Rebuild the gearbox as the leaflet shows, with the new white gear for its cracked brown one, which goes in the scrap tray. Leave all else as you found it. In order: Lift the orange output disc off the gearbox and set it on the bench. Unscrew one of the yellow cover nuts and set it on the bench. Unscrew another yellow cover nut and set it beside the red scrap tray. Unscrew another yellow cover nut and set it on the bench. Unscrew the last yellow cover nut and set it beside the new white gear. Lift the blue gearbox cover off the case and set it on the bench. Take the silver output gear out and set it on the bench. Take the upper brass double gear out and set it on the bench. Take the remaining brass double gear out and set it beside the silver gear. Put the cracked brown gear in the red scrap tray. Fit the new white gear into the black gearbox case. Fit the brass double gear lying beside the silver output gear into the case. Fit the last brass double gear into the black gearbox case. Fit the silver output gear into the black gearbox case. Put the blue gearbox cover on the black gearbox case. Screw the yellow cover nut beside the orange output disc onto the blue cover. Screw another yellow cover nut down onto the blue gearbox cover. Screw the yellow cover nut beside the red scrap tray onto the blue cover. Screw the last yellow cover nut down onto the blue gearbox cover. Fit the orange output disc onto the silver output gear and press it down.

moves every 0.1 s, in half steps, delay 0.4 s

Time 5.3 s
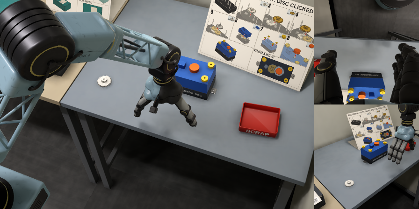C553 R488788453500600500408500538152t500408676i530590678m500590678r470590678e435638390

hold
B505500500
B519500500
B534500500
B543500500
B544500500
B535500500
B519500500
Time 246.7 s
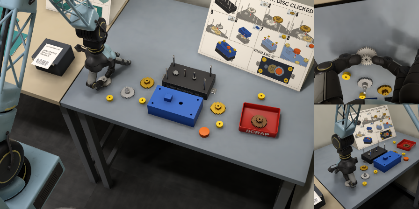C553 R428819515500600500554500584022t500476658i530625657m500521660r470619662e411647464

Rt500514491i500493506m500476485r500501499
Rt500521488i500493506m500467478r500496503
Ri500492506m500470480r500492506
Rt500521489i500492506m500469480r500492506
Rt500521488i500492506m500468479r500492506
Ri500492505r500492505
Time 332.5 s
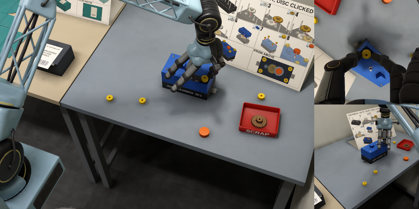C553 R522792494500600500407500462024t500476677i530622659m500523676r470624657e423666476

R500500498500406500500m500500501
R500498498500404500500t500496499i500503498m500501501r500501500
R502498500500404500500t500498500
R500500500500404500500i500502498m500500501
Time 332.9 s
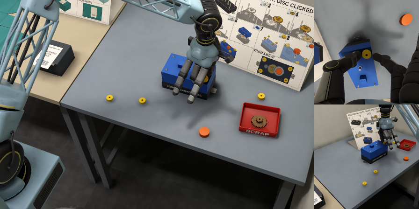C553 R522792494500600500453500412030t500473676i530623659m500526676r470624657e427661469

R500500500500404500500m500500501
R500498500500404502500
R500500500500404502500
R502500500502402500500
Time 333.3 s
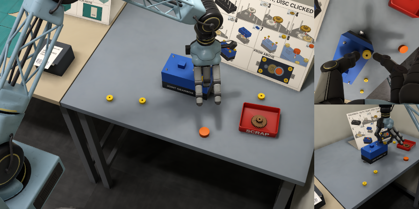C553 R522792494500600500523500403033t500471676i530624657m500527677r470625657e432657462

R500498500502402500500
R500498500500404500500
R500500500500404500500
R500500500500404500500
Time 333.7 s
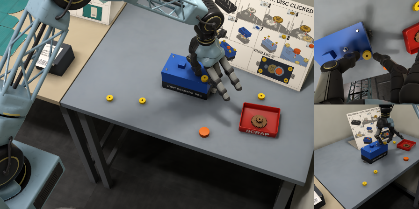C553 R522792494500600499576500435033t500471676i530625657m500527678r470625657e436655456

R500500500500404502500
R500500500500404502500
R500500500500404500500
R500498500502404500500
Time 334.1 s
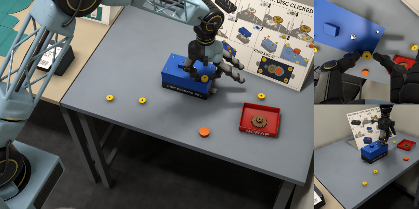C553 R522792494501600500599500512033t500471676i530625657m500527678r470625657e443653447

R500500500502404500500
R500500500500404500500
R498500500500404500500
R498500500500404502500
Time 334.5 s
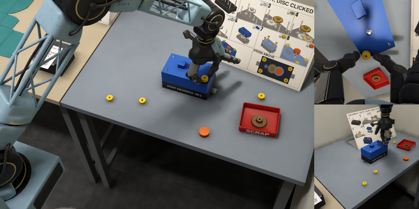C553 R522792495500600500567500575033t500471676i530625657m500527678r470625657e448653439

R500500498500404502500
R500500500500404500500
R498500500500402500500
R498500500500402500500e530512460
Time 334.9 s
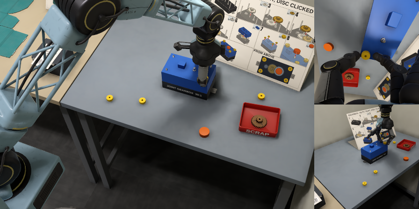C553 R522792495500600500500500600033t500471676i530625657m500527678r470625657e453654432

R500502500500404500500
R500500498500404500500
R500500500500404502500
R500500500500404502500
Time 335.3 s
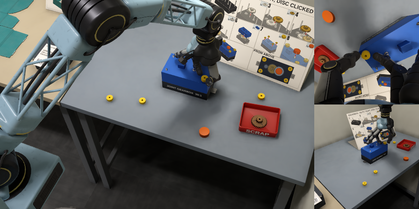C553 R522792495500600500433500574033t500471676i530625657m500527678r470625657e459655424

R500502500500404500500
R499500498502406500500
R499500498502408500500
R502502499500408500500
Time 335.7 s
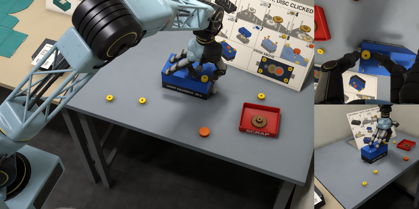C553 R522792494500600499401500512033t500471676i530625657m500527678r470625657e465659417

R500502500500406500500
R500502500500418502500
R500500498500454500500
hold
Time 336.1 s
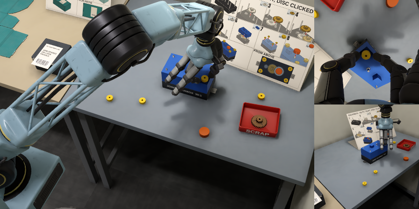C553 R522792494500600500417500444033t500471676i530625657m500527678r470625657e470662410

R498500501500500500500
R500500500
hold
Rt500503500m500498500
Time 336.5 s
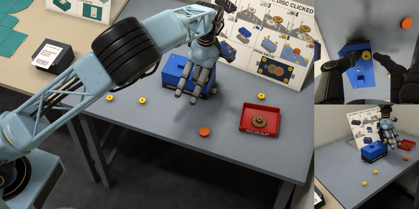C553 R522792494500600500444500417033t500471676i530625657m500527678r470625657e473665406

Rt500506500m500495500
hold
Rt500506500m500495500
Rt500506500m500495500
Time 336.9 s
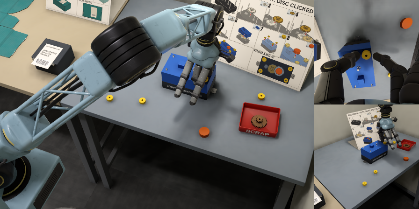C553 R522792494500600500444500417032t500471676i530625657m500527678r470625657e473665406

Rt500500499m500495500
Rt500502499m500499500
Rt500508497i500496503m500490496r500498502
Rt500515495i500493506m500482493r500494505
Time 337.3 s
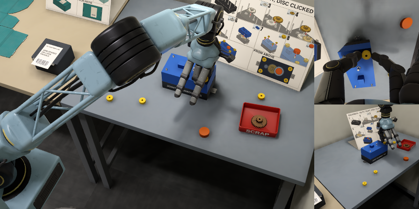C553 R522792494500600500444500417022t500476677i530625657m500521678r470625657e473665406

Rt500518493i500493506m500478490r500491508
Rt500517494i500492506r500491507
Ri500492506m500478491r500492506
Ri500492506r500492506
Ri500492505r500492505
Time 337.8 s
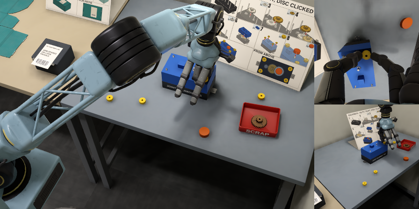C553 R522792494500600500444500417019t500477676i530620661m500519678r470620661e473665407

Ri500492505r500492505
Ri500509494r500505496
Ri500509494r500509494
Ri500509494
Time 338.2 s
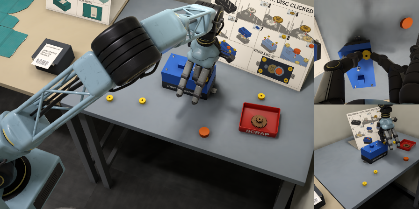C553 R522792494500600500444500417018t500478676i530612667m500519677r470612668e473665407

Ri500503497r500509493
Ri500504497
Rr500506495
Rr500507494
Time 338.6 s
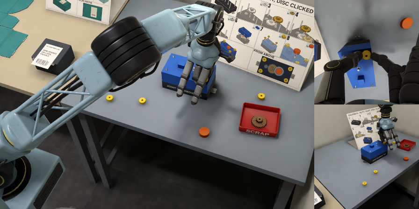C553 R522792494500600500444500417018t500478676i530615665m500519677r470615665e473665407

hold
hold
hold
R500500500500538500500i500508493r500501499
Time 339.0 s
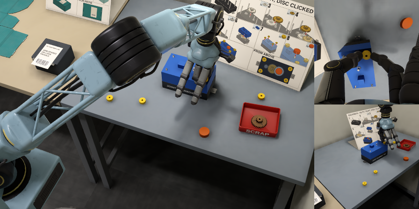C553 R522792494500600500444500417018t500478676i530618663m500519677r470622659e473665407

R498500500500576500500
R498498500500594500500e478478526
R498498500500596500500
R498498501500596500500
R498498501500596500500
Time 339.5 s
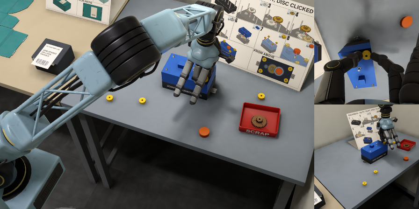C553 R522792494500600500429500429018t500478676i530622660m500519677r470626656e471663409

R498498501500596500500
R498498501498596500500
R498498501498596500500
R498498501500596500500
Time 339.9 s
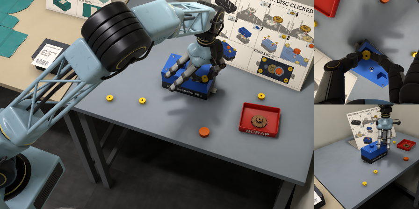C553 R522792494500600500400500492018t500478676i530626656m500519677r470626656e466659416

R498498501500596500500
R500498502500596500500
R500498502500596498500
R498498501500596498500
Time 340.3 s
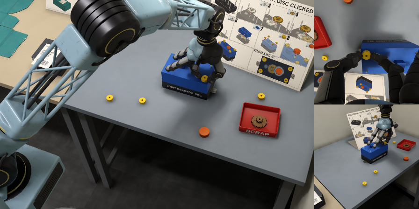C553 R522792494500600500420500560018t500478676i530626656m500519677r470626656e460656423

R498498501500596500500
R499498504500596500500
R499498504500596500500
R499498504500596500500
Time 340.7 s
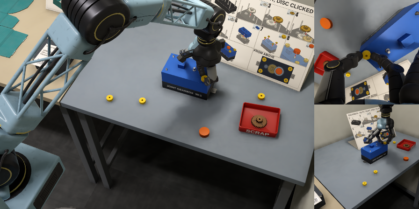C553 R522792494500600500479500598018t500478676i530626656m500519678r470626656e454654431

R500498502500598500500e479498530
R500498502500600500500
R500498502500600500500
R499498504500600500500
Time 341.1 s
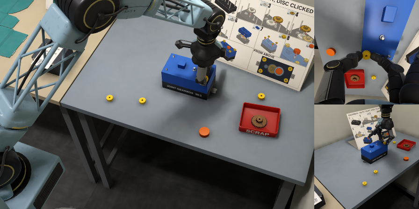C553 R523793494500600500549500587018t500478676i530626656m500519678r470626656e449653438

R499498504500600500500
R500500502498598500500
R500500502498596500500
R500500502500596498500
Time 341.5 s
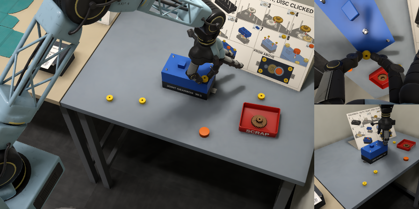C553 R523793494499600500595500531018t500478676i530626656m500519678r470626656e444653445

R500500502500596498500
R500500502500596500500
R500500502500592500500
R500500502500586500500
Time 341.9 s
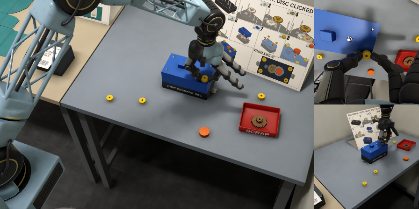C553 R522793494499600500591500459018t500478676i530626656m500519678r470626656e439655453

R500500502498576500500
R500500502498562500500
R500500502500544500500
R500500500500522500500
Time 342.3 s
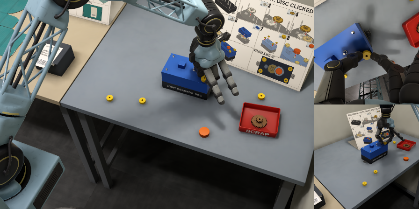C553 R522793494500600501543501410018t500478676i530626656m500520678r470626656e434657460

hold
hold
R500498500t500512496m500481493
Rt500505499m500493498
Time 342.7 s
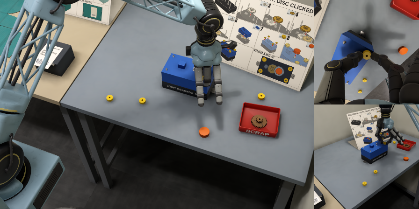C553 R522793494500600500503500400018t500479676i530626656m500520678r470626656e431659464

R500496500t500499500m500501500r500501500
R500492500r500501500
R500480500
R496464499500494500500t500499499m500500499r500502498
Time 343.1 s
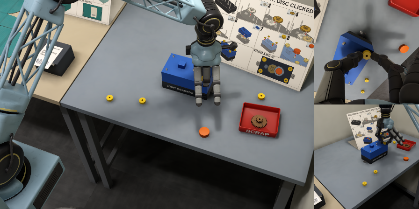C553 R522793494500600500503500400018t500479676i530626656m500520678r470626656e431659464

R478450499500462500500t500497500i500499500m500502500r500501499
R458448496500426500500t500493500m500506500
R440456494500408500500t500493500m500507500
R428470493500404500500t500494500i500504497m500505500r500499501
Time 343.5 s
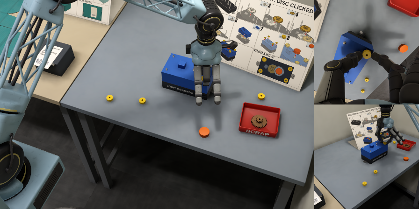C553 R522790494500600500503500400021t500477676i530626656m500522678r470625657e430656463

R421484496500404502500i500505496
R419490495500404502500
R421498494500406502500i500501499
R421502494500406502500
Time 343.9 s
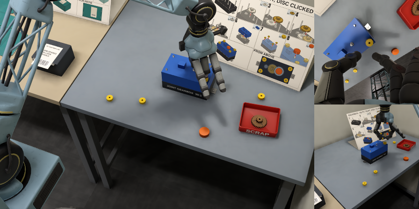C553 R512780493501600500555500416032t500472676i530620661m500527678r470626656e424645452

R421508494500406502500
R421512494500406500500
R421518494500404500500
R423526494500404502500
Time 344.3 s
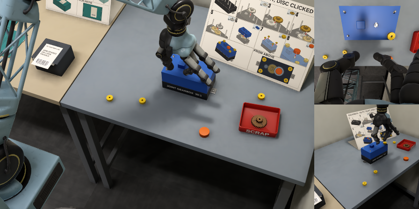C553 R495778492500600500596500473036t500469676i530624658m500528678r470625657e418636442

R430538494498406501500
R439546496500406502500
R453558497500406502500
R470568497500412500500e547522503
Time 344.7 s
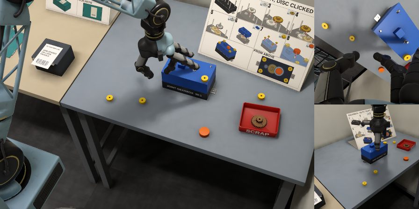C553 R478782491501600500590499543036t500469676i530623658m500528678r470625657e416632435

R484570498500446500500e546528513
R494562499502482500500e535528525
R498552500
R500540500
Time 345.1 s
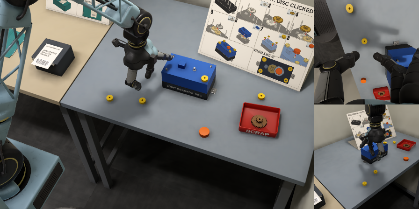C553 R467793490500600500541500591036t500469676i530623658m500528678r470625657e421634435

R500520498
R500506500500500500500
hold
hold
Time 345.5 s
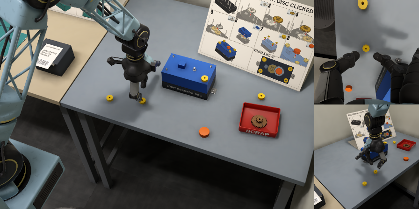C553 R465805490500600500526500597036t500469676i530623658m500528678r470625657e427639440

hold
R500524498
R501546496
R500546498
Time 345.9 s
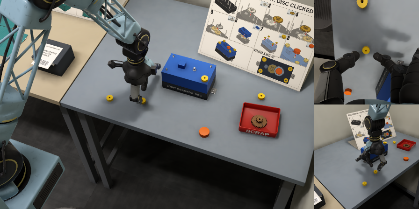C553 R465807490500600500526500597036t500469676i530623658m500528678r470625657e428640441

R500530498
hold
R500504500
hold
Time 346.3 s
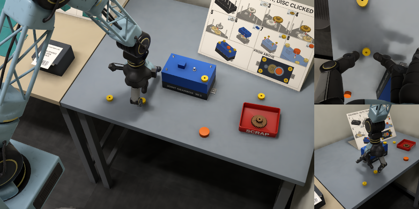C553 R465813489500600500526500597036t500469676i530623658m500528678r470625657e431644444

hold
Rt500503500m500497500
Rt500505500m500495500
hold
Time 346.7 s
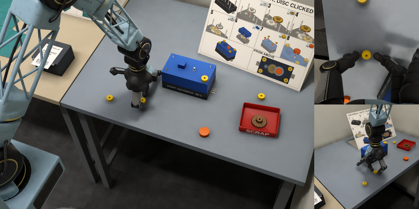C553 R465816489500600500526500597036t500469676i530623658m500528678r470625657e432645445

Rt500505500m500495500
Rt500505500m500495500
Rt500505500m500495500
Rt500505500m500495500
Rt500501499m500497499
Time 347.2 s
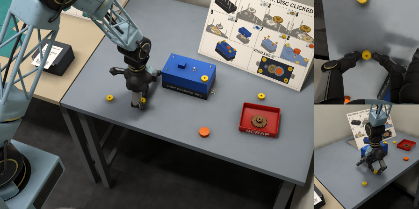C553 R465816489500600500526500597027t500473676i530623658m500523678r470625657e432645445

Rt500504498i500499500m500492497r500497503
Rt500508497i500495504m500487495r500493506
Rt500509497i500492507m500486495r500493506
Rt500510497i500492506r500492506
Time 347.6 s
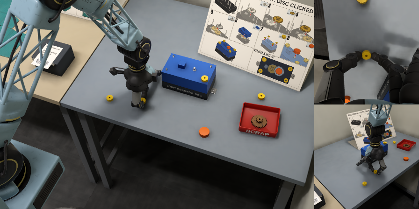C553 R465816489500600500526500597022t500476676i530623658m500521679r470625657e432645445

Ri500494504r500492506
Ri500495503r500492506
Ri500494504m500486495r500492505
Ri500493504r500492505
